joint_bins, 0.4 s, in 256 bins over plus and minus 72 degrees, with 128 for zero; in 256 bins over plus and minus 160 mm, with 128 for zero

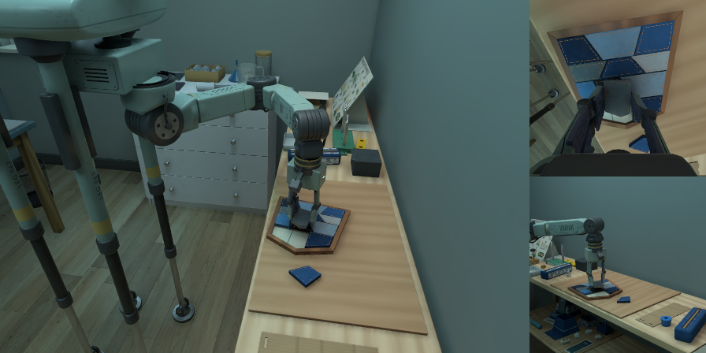R joints -59 89 84 126 88 96 39, 616 -21 67, 0 1 -100, 96 -27 0, 43. Torso joints 580. Base. Camera 655 -728 608, -17 83 -53, 98 20 0

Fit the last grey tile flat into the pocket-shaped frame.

139 128 131 128 130 126 104 80 128 128 128 128
